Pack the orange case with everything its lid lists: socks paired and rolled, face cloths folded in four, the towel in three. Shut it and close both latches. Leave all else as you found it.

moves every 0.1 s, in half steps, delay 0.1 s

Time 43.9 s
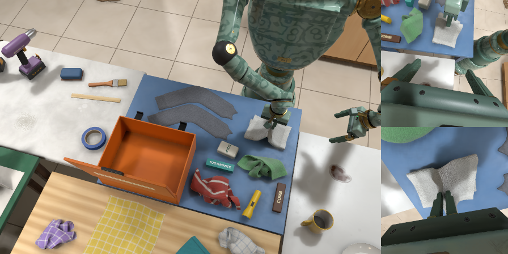C561 R584827428500600500408500538008e528737457 L638797410447582521537500593110e699776459

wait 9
R500482500
R500466500
R499462501e493466496
R499462501
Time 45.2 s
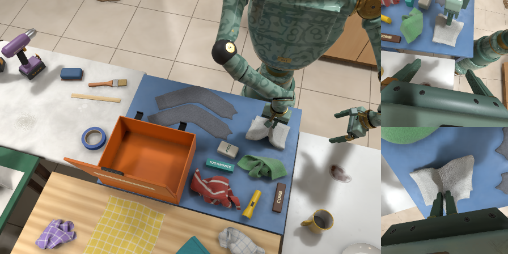C561 R584824428500600500408500538008e528734456 L638797410447582521537500593110e699776459

R500460500
R500460500
R499462501
R500462500
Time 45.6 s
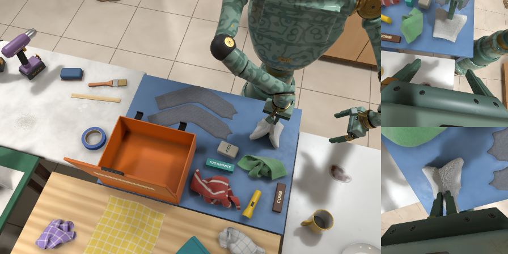C561 R584815428500600500408500538008e526727456 L638797410447582521537500593110e699776459

R501462501
R501464501
R500478500
hold
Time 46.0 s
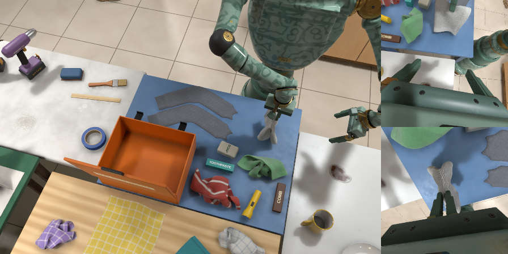C561 R584807428500600500408500538008e525721456 L638797410447582521537500593110e699776459

hold
hold
hold
hold
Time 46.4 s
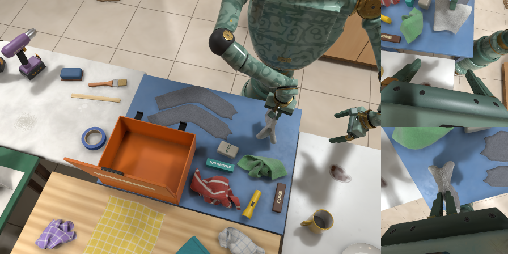C561 R584806428500600500408500538008e525721456 L638797410447582521537500593110e699776459

hold
hold
hold
hold
